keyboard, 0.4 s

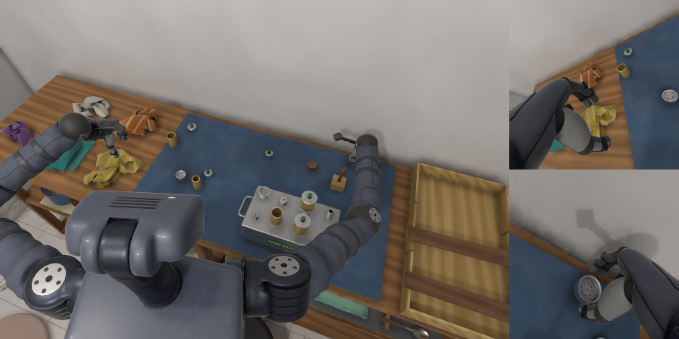R 402 981 777, 0 100 0, 44 0 90, 55, tips 15 13 124, 23 83 126, 6 82 125, -10 40 66, -22 39 59. L -452 760 657, -1 100 0, -1 0 -100, 59, tips 15 -9 124, 24 -84 125, 6 -84 125, -10 -40 66, -21 -39 59. Base. Camera 1029, -1 81 59, 100 1 0

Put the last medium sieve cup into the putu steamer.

R> a1 f6 x14 thumb 0 5 0 index 0 -6 0 middle 0 -6 0
